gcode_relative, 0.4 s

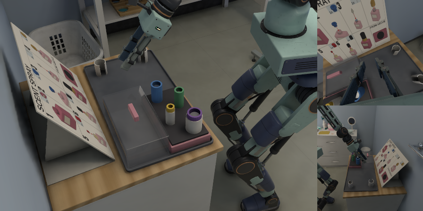R 563 89 157, 61 6 -79, 10 -100 0, 37. Camera 560 975 803, -7 -72 -69, -99 13 -3

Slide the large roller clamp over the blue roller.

G91 G1 X49.6 Y-75.9 Z-5.4 A0.2 B-0.5 C-15.9 S37.2
